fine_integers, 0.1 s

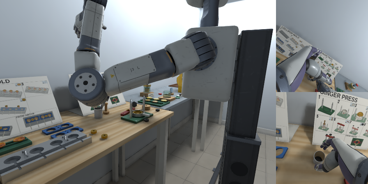R 648 -13 87, 20 37 -91, 87 -49 0, 66, tips 15 6 125, 24 87 125, 7 87 125, -10 40 66, -21 39 59. L 552 138 509, 24 -91 -34, -95 -29 9, 96, tips 15 12 123, 21 -106 124, 4 -106 125, -13 -107 122, -28 -104 102. Base. Camera 2 779 368, 42 -89 -19, -90 -43 1
64823,-1252,8682,-24754,-14473,-5450,6590,1490,638,12455,2352,8710,12545,666,8746,12496,-960,4020,6605,-2109,3920,5935,55233,13776,50932,17244,-11915,11236,9600,1504,1197,12309,2112,-10565,12424,398,-10618,12530,-1256,-10691,12154,-2815,-10437,10222,0,0,0

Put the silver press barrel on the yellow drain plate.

64956,-1299,8082,-24756,-14468,-5452,6571,1502,655,12386,2350,8729,12544,663,8764,12498,-969,4060,6546,-2085,3917,5931,55257,13769,50929,17245,-11914,11231,9600,1503,1195,12310,2112,-10563,12425,398,-10616,12531,-1257,-10692,12153,-2815,-10436,10223,-2,-4,-2
